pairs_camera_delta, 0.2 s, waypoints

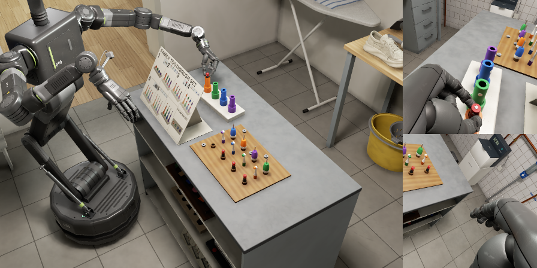R -288 -82 1584, 3 74 68, 89 29 -35, 96, tips 15 -12 123, 21 106 124, 4 106 125, -13 107 122, -28 104 102. L 32 -305 2192, -23 97 0, -93 -22 28, 3, tips 15 -34 124, 15 -61 125, 7 -44 65, -10 -42 59, -22 -41 53. Base. Camera 1398, -3 -73 -68

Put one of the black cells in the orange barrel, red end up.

R: position x=+0 y=+0 z=+0 rotation rx=-0.1 ry=+0.0 rz=+0.0 | L: position x=-1 y=-2 z=-1 rotation rx=+0.1 ry=+0.0 rz=+0.0 grip=+3 thumb thumb_x=+0 thumb_y=+2 thumb_z=+0 index index_x=+0 index_y=-2 index_z=+0 middle middle_x=+0 middle_y=+0 middle_z=+0 ring ring_x=+0 ring_y=+0 ring_z=+0 little little_x=+0 little_y=+0 little_z=+0 | base forward=+0 left=+0 turn_left=+0.0
